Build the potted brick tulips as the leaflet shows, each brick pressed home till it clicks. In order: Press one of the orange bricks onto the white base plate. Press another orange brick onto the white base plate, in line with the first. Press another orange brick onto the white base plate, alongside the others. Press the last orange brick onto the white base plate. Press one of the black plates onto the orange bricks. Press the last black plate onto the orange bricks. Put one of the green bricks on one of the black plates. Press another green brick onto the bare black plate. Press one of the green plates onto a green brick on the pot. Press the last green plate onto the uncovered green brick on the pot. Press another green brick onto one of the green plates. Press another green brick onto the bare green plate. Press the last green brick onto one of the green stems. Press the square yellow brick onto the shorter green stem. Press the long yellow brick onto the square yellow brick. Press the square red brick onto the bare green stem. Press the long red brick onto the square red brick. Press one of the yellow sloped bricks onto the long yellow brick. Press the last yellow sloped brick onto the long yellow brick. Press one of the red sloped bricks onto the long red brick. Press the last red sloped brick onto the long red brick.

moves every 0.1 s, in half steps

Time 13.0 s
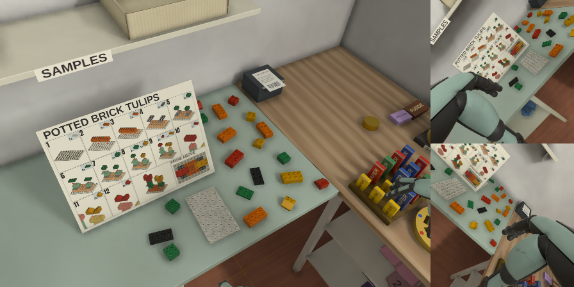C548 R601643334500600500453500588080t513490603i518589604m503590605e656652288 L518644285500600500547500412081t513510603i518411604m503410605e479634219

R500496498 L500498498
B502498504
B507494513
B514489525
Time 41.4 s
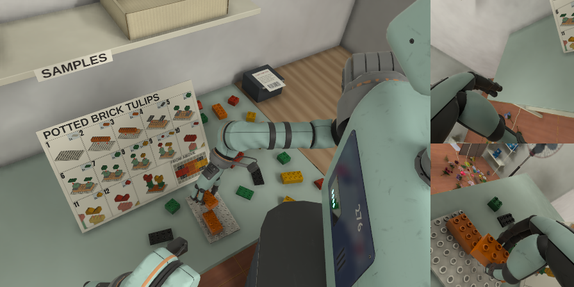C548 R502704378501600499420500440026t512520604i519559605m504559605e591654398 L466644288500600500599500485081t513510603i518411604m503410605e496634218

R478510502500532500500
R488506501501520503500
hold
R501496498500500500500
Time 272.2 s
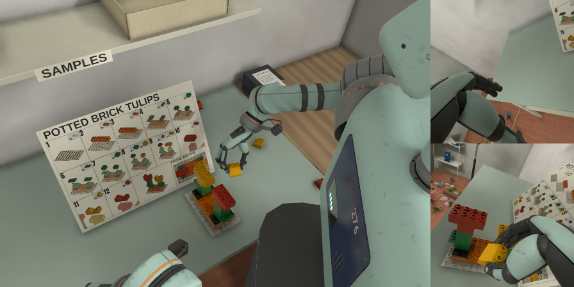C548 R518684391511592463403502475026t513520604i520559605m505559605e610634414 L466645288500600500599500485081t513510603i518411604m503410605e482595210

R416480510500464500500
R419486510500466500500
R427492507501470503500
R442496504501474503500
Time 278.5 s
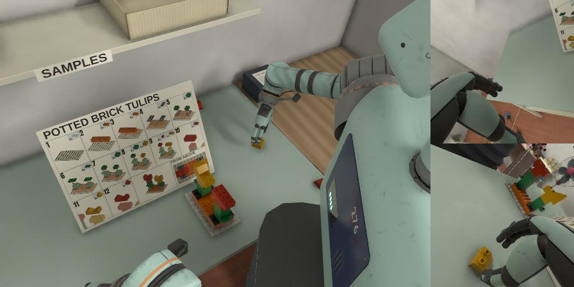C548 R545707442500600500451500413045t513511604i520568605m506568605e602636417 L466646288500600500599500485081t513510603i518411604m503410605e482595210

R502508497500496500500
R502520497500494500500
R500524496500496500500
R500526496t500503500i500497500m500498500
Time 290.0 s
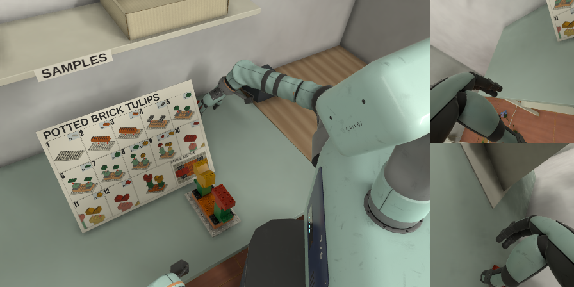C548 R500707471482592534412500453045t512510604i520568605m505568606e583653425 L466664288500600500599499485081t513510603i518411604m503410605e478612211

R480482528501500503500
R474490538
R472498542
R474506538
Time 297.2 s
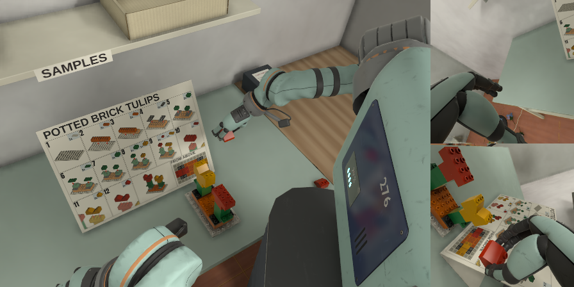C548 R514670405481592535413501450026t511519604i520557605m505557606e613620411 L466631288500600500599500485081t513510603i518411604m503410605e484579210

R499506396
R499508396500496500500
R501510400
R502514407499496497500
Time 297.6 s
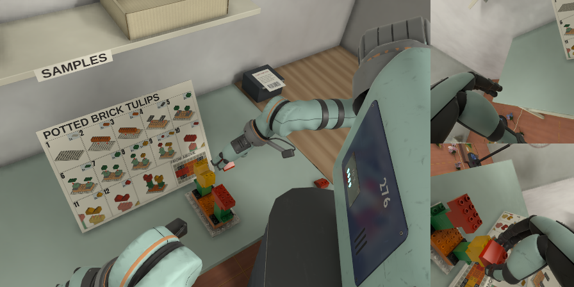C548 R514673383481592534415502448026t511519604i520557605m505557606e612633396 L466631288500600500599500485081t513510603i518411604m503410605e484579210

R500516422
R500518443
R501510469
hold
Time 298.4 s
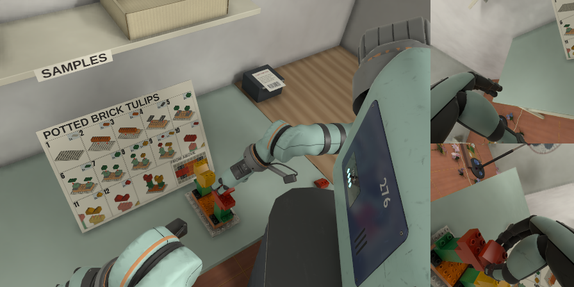C548 R514677370481592534415502447026t512519604i520557605m505557606e611638386 L466631288500600500599500485081t513510603i518411604m503410605e484579210

hold
R502498501
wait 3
R492508507498498499500
R482518511497496498500
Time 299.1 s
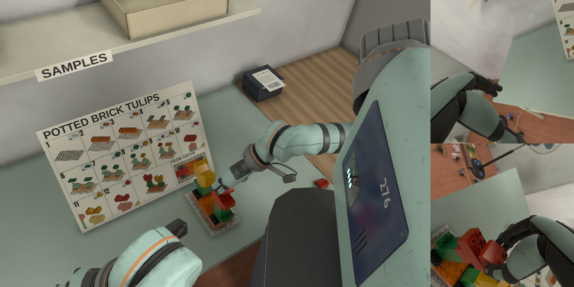C548 R513678371481592533416502446026t512519604i520557605m505557606e610638387 L467631288500600500599500485081t513510603i518411604m503410605e484579210

R482516508
R485510506
hold
R500500500
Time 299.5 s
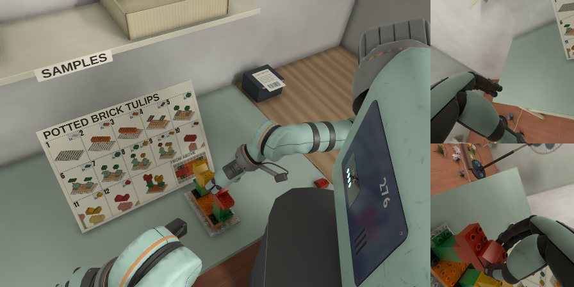C548 R510680372481593532416502445025t512519605i520557605m505557605e607639390 L466631288500600500599500485081t513510603i518411604m503410605e484579210

R500500500
hold
Rt503531488i499485495m499485494
R502504501t503534486i498483495m499484493
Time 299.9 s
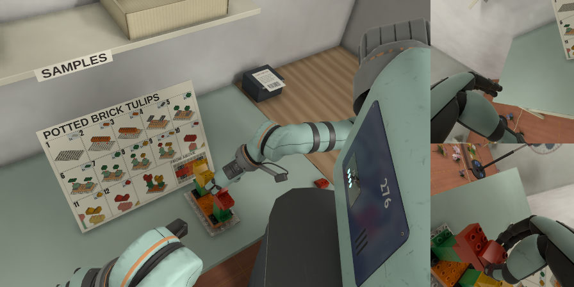C548 R510680372481593532416502445025t512519605i520557605m505557605e607639390 L467631288500600500599500485081t513510603i518411604m503410605e484579210

R503510499m499483493
R503516499
R503520499
Rt506534486i498483494
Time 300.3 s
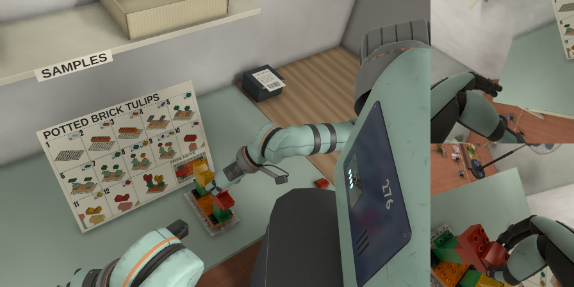C548 R510681371481593532416501445025t509519604i519556605m504556605e607639389 L467631288500600500599500485081t513510603i518411604m503410605e484579210

hold
hold
R501506503t507533488i499484495m501485494
R502496505t507531489i499485495
R503492504t506530489m501486494
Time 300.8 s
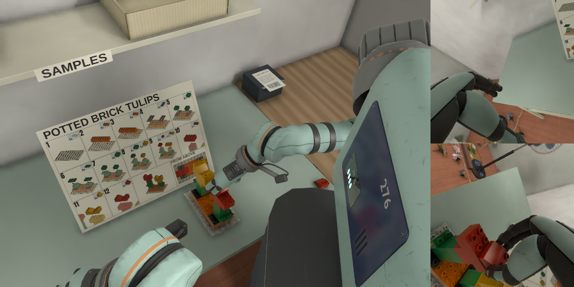C548 R510681372481593532416502445025t510518604i519556605m505556605e607639389 L467631288500600500599500485081t513510603i518411604m503410605e484579210

R504490500t505530490i499486496m500486495
R516484495t504529490
R528482491e527488488
R523488492e522492489
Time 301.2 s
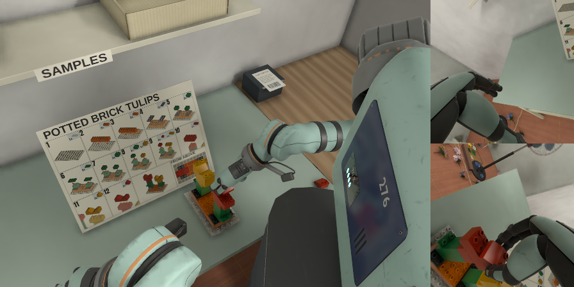C548 R514678371481593532416502445026t511518604i520557605m505557605e610637388 L466631288500600500599500485081t513510603i518411604m503410605e484578210

Re508498498
Rm499486494
Rt503528490
Rt503528491
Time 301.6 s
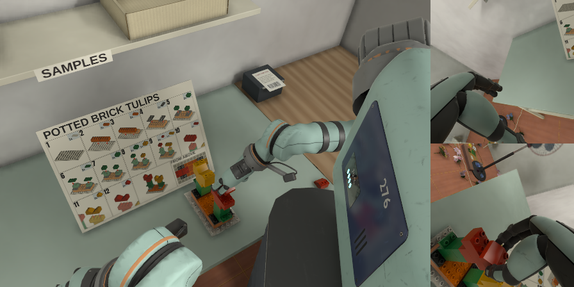C548 R514678371482593532416502445026t511518604i520557605m505557605e611637388 L466631288500600500599500485081t513510603i518411604m503410605e484579210

hold
R495500502502502501500
R485506503504506500500
R479510504504508500500
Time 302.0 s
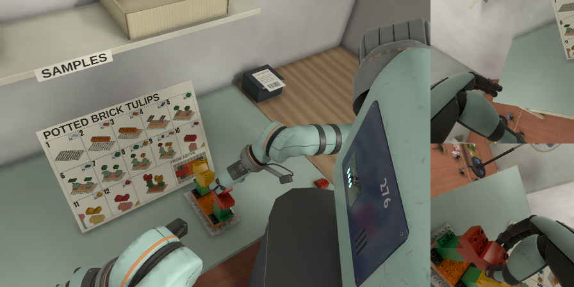C548 R512679371482592534415503448026t510518604i520556605m505557605e610639387 L467631288500600500599500485081t513510603i518411604m503410605e484579210

R479510504
R488506505
R496500503
hold
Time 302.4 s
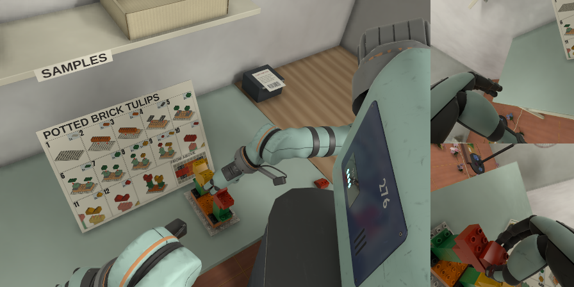C548 R509681372483592535414503449026t510518604i520556605m505557605e607640386 L466631288500600500599500485081t513510603i518411604m503410605e484579210

hold
hold
R503502499t505533487i498484494m500484493
R503508499t505535486i498483494
R503512499m499483492
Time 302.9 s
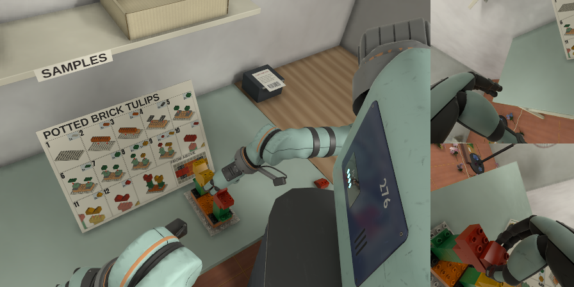C548 R509681372482592535414503449025t510518604i520556605m506556605e607640386 L466631288500600500599500485081t513510603i518411604m503410605e484579210

R504516497
R503514499
hold
hold
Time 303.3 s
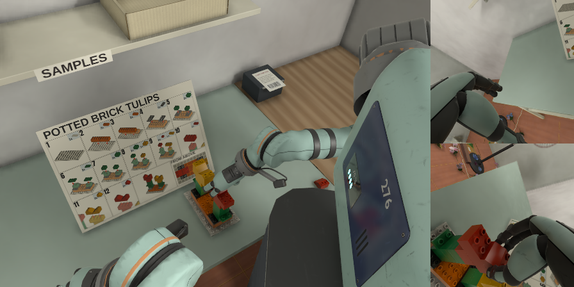C548 R510682372482592535414503449025t508518604i521556605m504556604e607640385 L467631288500600500599500485081t513510603i518411604m503410605e484579210

R502502501501500498500t506527491i498488496m501488495
R501494503t502510498i499496499m500496499
R501494503t499500500i500501500m499500500
R502496501t499499500i500501500m499501500
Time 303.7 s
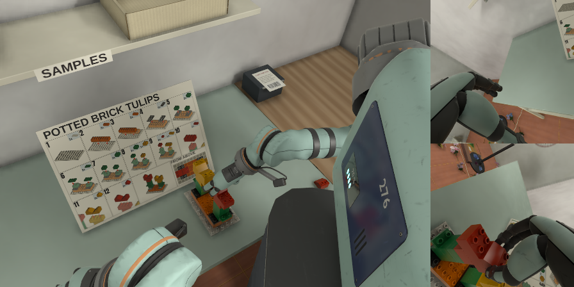C548 R510682372483592535414503449027t509517604i520557605m504557605e607640385 L466631288500600500599500485081t513510603i518411604m503410605e484579210

Rt499499500i500502500m500502500
Rt499499500i500502500m500502500
Rt500495499i500506500m500506500
Rt502496500i500506500m501506500
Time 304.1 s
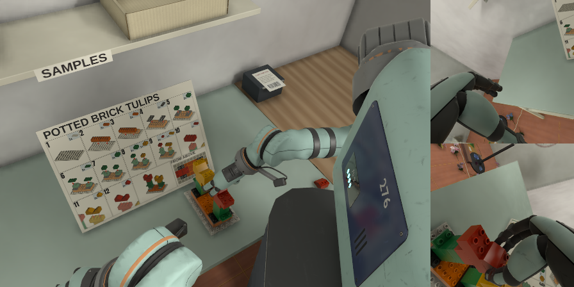C548 R510682372483592535414503449033t508514604i521560605m503560605e607640385 L467631288500600500599500485081t513510603i518411604m503410605e484579210

Rt503498500m501504500
R500488500t503501500
R502466501m501500500
R508452511497500498500t502502500
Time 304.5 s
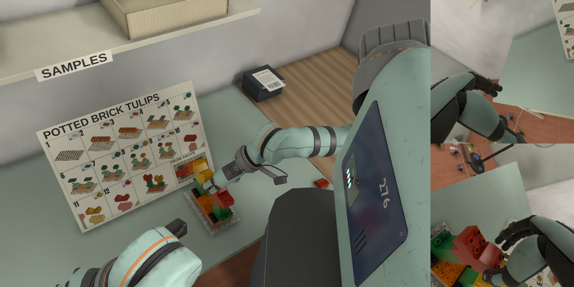C548 R510678372483592535414503449039t511513604i521564605m505564605e607640386 L466631288500600500599500485081t513510603i518411604m503410605e484579210

R521454540491500495500
R537466564484502491500t501497500i499504500m500504500
R550484578481502489500m500504500e542434572
R561500580480502491500t500497500
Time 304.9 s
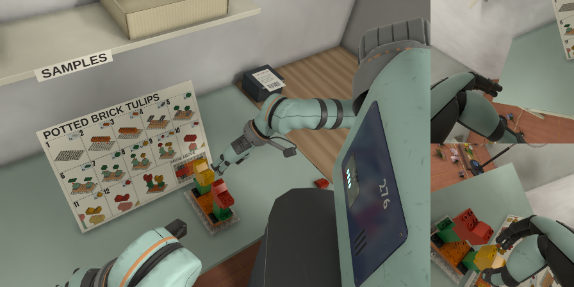C548 R517672384489596525414503449043t513512604i520567605m505567605e613631399 L466631288500600500599500485081t513510603i518411604m503410605e484579210

R570508576482502492500i500501500
R574514569483502490500
R579518560481502489500e540414534
R584522551481502489500e537422521
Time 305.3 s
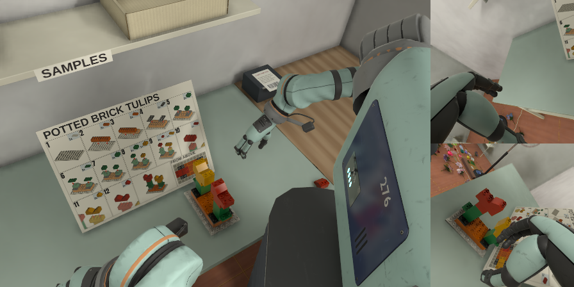C548 R534675400496599510413502450045t512510604i520568605m505568605e624610410 L467631288500600500599500485081t513510603i518411604m503410605e484579210

R586526543481504489500e531434510
R587530537481502489500e525452500
R590532528481502489500e525470489
R592534520481502489500e523488479
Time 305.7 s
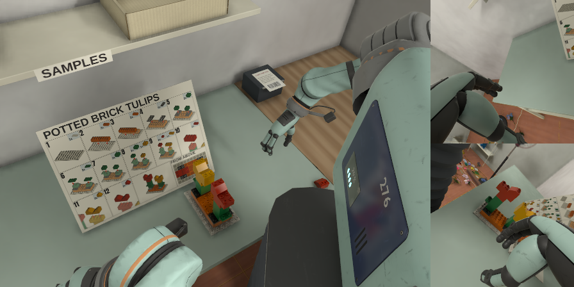C548 R554682408504600495412501452045t512510604i520568605m505568605e630599410 L467631288500600500599500485081t513510603i518411604m503410605e484579210

R593538511481502489500
R590542502481502489500
R588544494481502489500
R584546490481502489500
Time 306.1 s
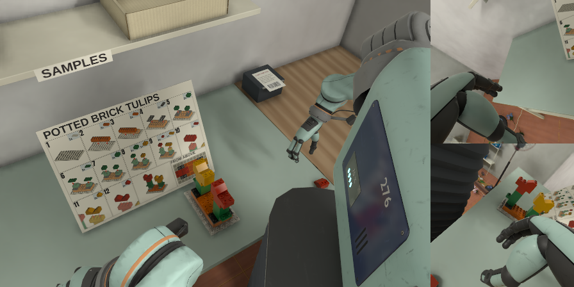C548 R574692409511597480412500453045t512510604i520568605m505568605e634601403 L467631288500600500599500485081t513510603i518411604m503410605e484579210

R577552486483500490500
R563554485484500491500
R542550487486502492500
R524540490490502494500
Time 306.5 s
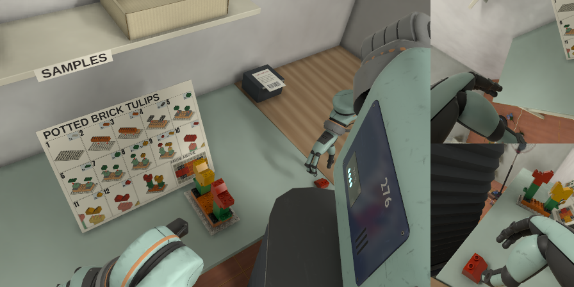C548 R589704405516593467411499454045t512510604i520568605m505568605e632608400 L467631288500600500599500485081t513510603i518411604m503410605e484579210

R509518496
hold
hold
L499498497
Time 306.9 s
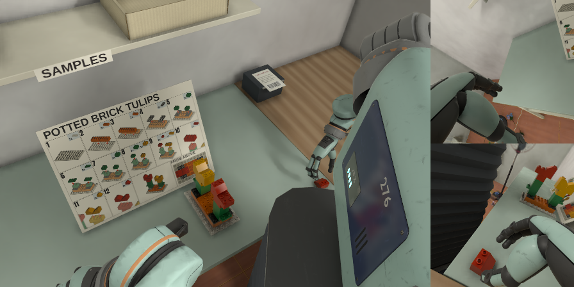C548 R590707405517592465411499454045t512510604i520568605m505568605e631611400 L467631288500600500599500485081t513510603i518411604m503410605e484579210

hold
R501498498
R503506495500502500500
R503516490501504498500
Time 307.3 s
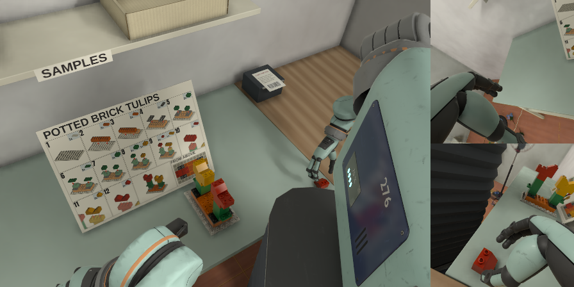C548 R590708404517592465411500455045t512510604i520568605m505568605e631611399 L467631288500600500599500485081t513510603i518411604m503410605e484579210

R504524489501504498500
R504526489t500502500i500498500m500499500
R504522489t500506500i500495500m500495500
R502516492500500500500
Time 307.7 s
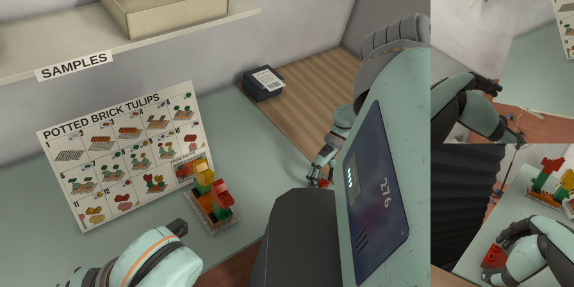C548 R591714402517592465410500456039t513513604i520565605m505566605e629616397 L467631288500600500599500485081t513510603i518411604m503410605e484579210

R502506497i500495500m500495500
R501500498t500504500i500495500m500495500
Ri500495500m500495500
Rt500504500i500495500m500495500
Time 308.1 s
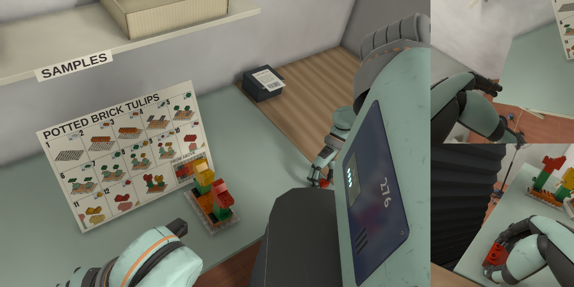C548 R591715402517592465410500456030t513517604i520560605m505560605e629617397 L467631288500600500599500485081t513510603i518411604m503410605e484579210

Rt500501500i500495500m500495500
Rt500502500i500498500m500499500
Rt501513497i499494498m500495498
Rt502524493i499490497m500491496
R500496500t503527491i499488496m500489495
R498478499
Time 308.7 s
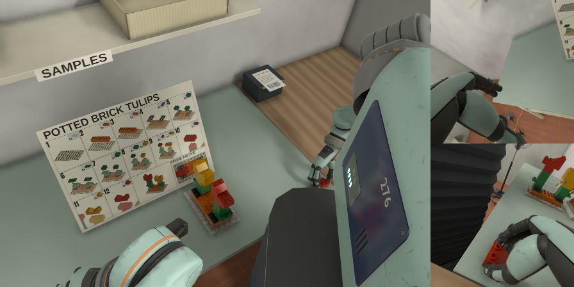C548 R591714402517592465410500457026t513519604i520558605m506558605e629616397 L467631288500600500599500485081t513510603i518411604m503410605e484579210

R497454498t503526491i498486496m499487495
R486432492500498500500
R474420485
R455418477498498499500
